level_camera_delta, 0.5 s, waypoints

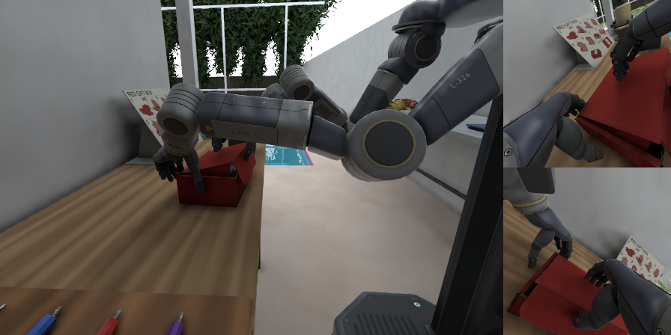R -60 171 655, -27 96 6, -94 -28 20, 66, tips 13 2 124, 21 83 125, 4 83 126, -12 83 122, -27 82 111. L -153 220 570, 11 96 27, 66 14 -74, 79, tips 15 0 125, 19 -96 125, 4 -93 125, -12 -94 122, -27 -93 108. Base. Camera 1064, 0 32 95, 100 1 0

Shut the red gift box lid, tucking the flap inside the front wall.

R506514499503500518480t505517501i500500500m500501499r500500500l499503498 L502500501500501500496t500501500i503508501m500500500r500500500l499499500 B500500500
